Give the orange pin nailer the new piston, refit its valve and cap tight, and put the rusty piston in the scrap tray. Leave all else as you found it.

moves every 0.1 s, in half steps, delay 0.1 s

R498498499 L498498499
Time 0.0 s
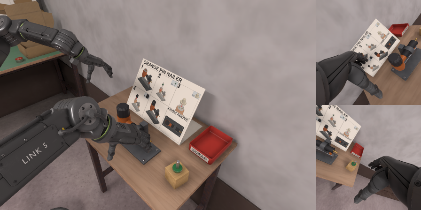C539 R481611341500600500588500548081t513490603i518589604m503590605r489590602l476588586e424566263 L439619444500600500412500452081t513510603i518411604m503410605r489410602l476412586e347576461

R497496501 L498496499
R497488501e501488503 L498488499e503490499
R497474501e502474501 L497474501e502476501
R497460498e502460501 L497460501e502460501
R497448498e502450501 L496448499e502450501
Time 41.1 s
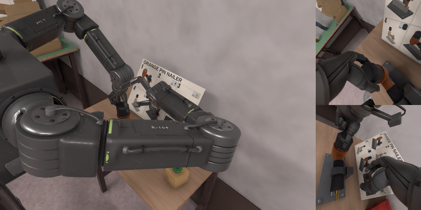C539 R497644414500600501491499600032t513518604i520562606m505561605r492534556l482533550e530583324 L462650432517597480562474426066t512500605i520422606m505421605r492464548l482465543e418557452

Lm500499500r500501505l500501503
L497498500500518500500i500499500
L500498500500562500500r500499503l500500501e499486498
L501498502500606500500t501500500r500500502
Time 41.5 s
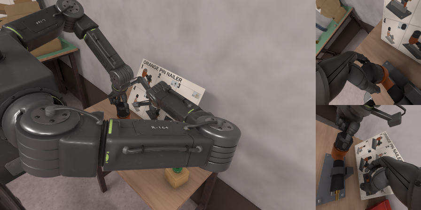C539 R497644414500600501491499600032t513518604i520562606m505561605r492534556l482533550e530583324 L462650432515597479558474422070t512502605i520420606m505419605r492466553l482467547e418557452

L503498500500632500500l501500501e469486513
L502498499500642500500r500500501l501500503e444508527
L502500496500644500500l501501502e416544540
L502500496499644498500l500500501e402562542
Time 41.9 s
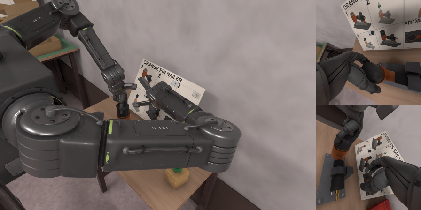C539 R497644414500600501491499600032t513518604i520562606m505561605r492534556l482533550e530584324 L462650432496597474488474404070t513502605i520419606m505419605r492466555l482467549e413554454

L500500497499644498500e404554535
L499498498499644498500e422534522
L500498497500644497500l500500501e436518515
L500498494500642497500e457512508
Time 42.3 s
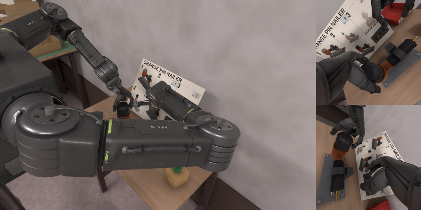C539 R497644414500600501491499600032t513518604i520562606m505561605r492534556l482533550e530584324 L462650432477596486420473447070t513502605i520419606m505419605r492466555l482467550e398563460

Re500498503 L500498494497642497500e477500504
L499498496499642498500
L500498497497644497500
L499498496499644498500
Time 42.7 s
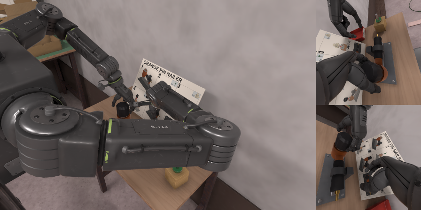C539 R497644414500600501491499600032t513518604i520562606m505561605r492534556l482533550e530583324 L462650432475596511411473536070t513502605i520419606m505419605r492466555l482467550e394562460

L500498494497644500500
L498498494497644500500
L496496493497644500500
L495498497497644500500e548528488
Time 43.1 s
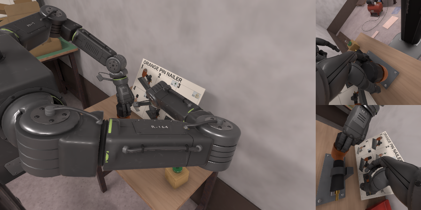C539 R497644414500600501491499600032t513518604i520562606m505561605r492534556l482533550e530583324 L462650432491596525468473591070t513502605i520419606m505419605r492466555l482467550e398567460

L495498497497644500500e554510486
L496498498498644501500e562498481
Re498506501 L496498498500644500500e564490479
L496498501500644500500e563472475
